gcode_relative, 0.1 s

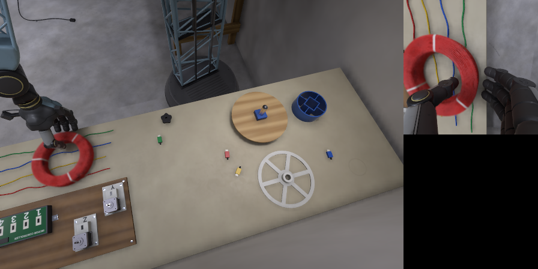R 298 -804 36, 16 -15 -97, -91 35 -21, 53, tips 0 -39 176, 30 38 178, 0 37 178, -30 37 178. Base. Camera 774 -499 726, -29 20 -94, 51 86 2

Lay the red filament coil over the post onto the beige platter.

G91 G1 X0.0 Y0.1 Z-0.6 A0.0 B0.0 C0.0 S53.4
